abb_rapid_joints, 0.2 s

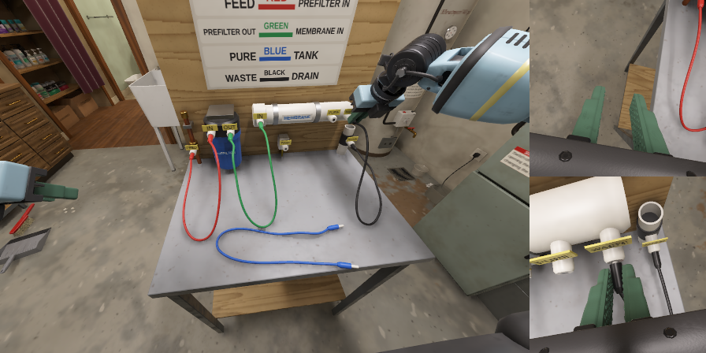R joints 139 49 -101 81 -97 66 35, 696 -348 200, 56 0 -83, -1 -100 0, 12. L joints 109 76 -54 134 -105 90 55, 465 336 202, 58 1 -82, 0 -100 -1, 28. Torso joints 355. Base. Head -7 43. Camera 211 -10 442, 73 -9 -68, -12 -99 0
T_ROB_R: MoveAbsJ [139.3,48.5,-101.2,80.6,-97.2,65.8,35.1], vmax, fine, tool0;
T_ROB_R: g_MoveTo 11.7;
T_ROB_L: MoveAbsJ [108.8,75.9,-54.1,134.4,-104.8,90.4,54.9], vmax, fine, tool0;
T_ROB_L: g_MoveTo 27.7;
Set_torso [355.4];
Set_base [0.0,0.0,0.0];
Set_head [-6.8,43.1];

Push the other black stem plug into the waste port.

T_ROB_R: MoveAbsJ [138.7,47.4,-101.0,78.5,-97.7,64.6,34.6], vmax, fine, tool0;
T_ROB_R: g_MoveTo 0.5;
T_ROB_L: MoveAbsJ [108.7,75.7,-54.2,134.1,-105.0,90.3,54.8], vmax, fine, tool0;
Set_base [0.1,0.0,0.0];
Set_head [-6.7,43.1];
